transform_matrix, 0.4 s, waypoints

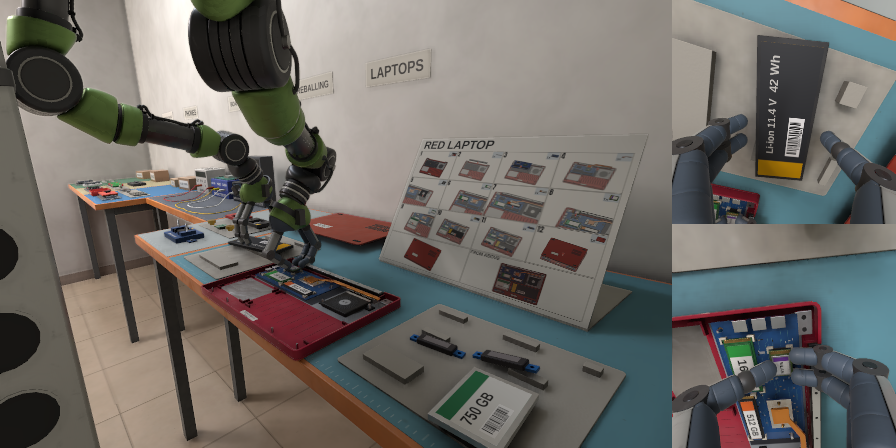R 334 34 813, -1 -1 -100, 100 0 -1, 12, tips 0 -16 129, 12 14 131, -12 14 131. L 372 240 843, -2 -1 -100, 98 19 -2, 79, tips 0 49 146, 12 -47 147, -12 -48 147. Base. Camera -71 -600 1089, 62 75 -24, 76 -65 -5
right matrix: 0.004 1.000 -0.012 0.334 1.000 -0.004 -0.009 0.034 -0.010 -0.012 -1.000 0.813; gripper: 0.012; thumb: 0.000 -0.016 0.129; index: 0.012 0.014 0.131; middle: -0.012 0.014 0.131
left matrix: -0.189 0.982 -0.020 0.372 0.982 0.189 -0.009 0.240 -0.005 -0.021 -1.000 0.843; gripper: 0.079; thumb: 0.000 0.049 0.146; index: 0.012 -0.047 0.147; middle: -0.012 -0.048 0.147
base: 0.000 0.000 0.000

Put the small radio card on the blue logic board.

right matrix: 0.005 1.000 -0.011 0.334 1.000 -0.005 -0.008 0.034 -0.008 -0.011 -1.000 0.810; gripper: 0.000; thumb: 0.000 -0.011 0.127; index: 0.012 0.011 0.129; middle: -0.012 0.011 0.129
left gripper: 0.080; index: 0.012 -0.048 0.147
